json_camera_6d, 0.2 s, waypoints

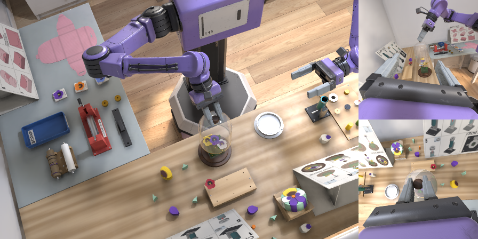R 120 -1 1318, 35 81 46, -88 45 -12, 25. L 415 -118 1325, -91 41 -3, -31 -65 69, 94. Base. Camera 2332, -8 -41 -91
{"right": {"position": [0.120, -0.001, 1.318], "rotation": [0.307, 0.367, -0.878, -0.885, 0.450, -0.121], "gripper": 0.025}, "left": {"position": [0.415, -0.118, 1.325], "rotation": [-0.265, -0.637, -0.723, -0.311, -0.653, 0.690], "gripper": 0.094}, "base": [0.000, 0.000, 0.000]}

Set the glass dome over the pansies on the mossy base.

{"right": {"position": [0.123, 0.016, 1.353], "rotation": [0.309, 0.370, -0.876, -0.885, 0.449, -0.122], "gripper": 0.015}, "left": {"position": [0.415, -0.119, 1.325], "rotation": [-0.265, -0.638, -0.723, -0.311, -0.653, 0.690], "gripper": 0.094}, "base": [0.000, 0.000, 0.000]}
